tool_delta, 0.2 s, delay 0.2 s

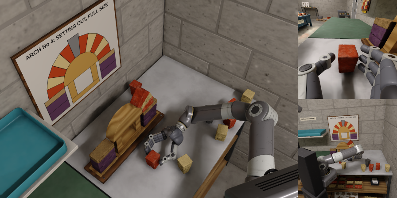R 26 1304 719, -67 25 -70, -73 -3 69, 67, tips 0 -46 176, 30 44 178, 0 44 178, -30 44 178. Base. Camera 1376, 0 77 64, 100 1 0

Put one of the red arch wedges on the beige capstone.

R484499515500500500467t500515500i500490500m500485500r500485500 B500500500
